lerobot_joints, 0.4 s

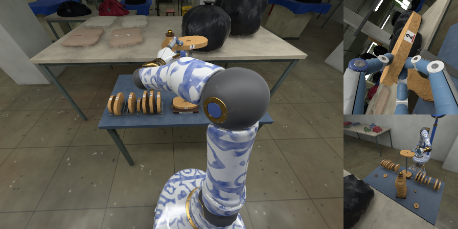R joints -7 12 24 106 74 -77 117, 608 30 402, 77 -64 5, 3 -6 -100, 11, tips 0 -22 147, 8 6 143, -5 7 143. Torso joints 342. Base. Head -7 49. Camera 17 141 644, 66 -8 -75, -12 -99 0
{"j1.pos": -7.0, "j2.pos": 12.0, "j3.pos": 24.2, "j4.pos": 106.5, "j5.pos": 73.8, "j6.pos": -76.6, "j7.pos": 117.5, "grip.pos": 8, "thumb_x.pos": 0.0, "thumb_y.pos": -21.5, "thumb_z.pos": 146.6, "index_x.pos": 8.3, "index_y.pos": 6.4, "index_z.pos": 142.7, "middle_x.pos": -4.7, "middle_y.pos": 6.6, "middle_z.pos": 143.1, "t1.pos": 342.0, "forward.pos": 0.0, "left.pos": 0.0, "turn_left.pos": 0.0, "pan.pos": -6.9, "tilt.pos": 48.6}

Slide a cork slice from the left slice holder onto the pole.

{"j1.pos": -7.6, "j2.pos": 13.6, "j3.pos": 23.9, "j4.pos": 106.0, "j5.pos": 75.8, "j6.pos": -80.1, "j7.pos": 119.1, "grip.pos": 0, "thumb_x.pos": 0.0, "thumb_y.pos": 2.0, "thumb_z.pos": 134.1, "index_x.pos": 7.2, "index_y.pos": -7.6, "index_z.pos": 138.6, "middle_x.pos": -2.8, "middle_y.pos": -10.5, "middle_z.pos": 137.1, "t1.pos": 342.0, "forward.pos": 0.0, "left.pos": 0.0, "turn_left.pos": 0.0, "pan.pos": -6.8, "tilt.pos": 48.7}
